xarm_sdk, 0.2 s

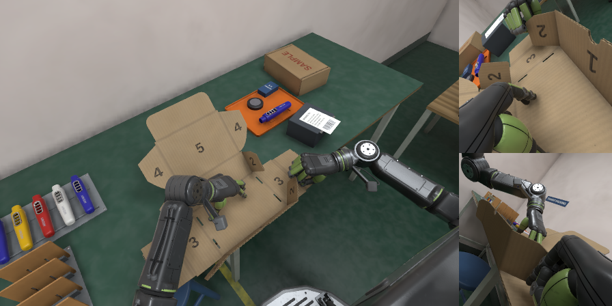R 400 -115 782, 22 63 -74, 24 70 67, 0, tips 21 44 80, 18 45 123, 7 44 74, -10 40 66, -22 38 59. L 451 76 765, 6 -2 -100, -18 98 -3, 96, tips 15 12 122, 24 -106 124, 6 -107 125, -10 -40 66, -22 -39 59. Base. Camera 117 237 1445, 57 -30 -77, -50 -87 -3
right.set_servo_cartesian([400.2, -115.0, 781.6, 137.9, -0.1, 160.8])
right.set_gripper_position(0)
right.move_thumb(20.8, 44.2, 80.4)
right.move_index(17.9, 44.7, 123.5)
right.move_middle(6.5, 44.2, 74.1)
right.move_ring(-9.9, 40.2, 66.0)
right.move_little(-22.1, 38.4, 59.4)
left.set_servo_cartesian([450.5, 76.0, 764.9, -178.5, 3.0, -169.5])
left.set_gripper_position(850)
left.move_thumb(15.5, 11.7, 122.2)
left.move_index(24.0, -105.7, 124.3)
left.move_middle(6.2, -106.6, 125.1)
left.move_ring(-9.6, -40.4, 66.3)
left.move_little(-21.5, -38.7, 59.3)
base.move(0.0, 0.0, 0.0)

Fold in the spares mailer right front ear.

right.set_servo_cartesian([409.2, -76.1, 783.6, 142.9, -0.2, 168.9])
right.move_thumb(21.5, 44.0, 80.6)
right.move_index(16.6, 48.8, 125.0)
right.move_middle(6.4, 43.8, 74.2)
right.move_ring(-9.9, 40.4, 66.2)
right.move_little(-22.1, 38.3, 60.2)
left.set_servo_cartesian([448.1, 77.2, 757.6, -179.8, 2.5, -169.8])
left.move_thumb(15.5, 11.3, 121.7)
left.move_index(24.1, -106.5, 123.8)
left.move_middle(6.9, -106.9, 126.0)
left.move_ring(-9.6, -40.5, 66.2)
left.move_little(-21.4, -38.6, 59.2)
base.move(0.0, 0.2, 0.0)
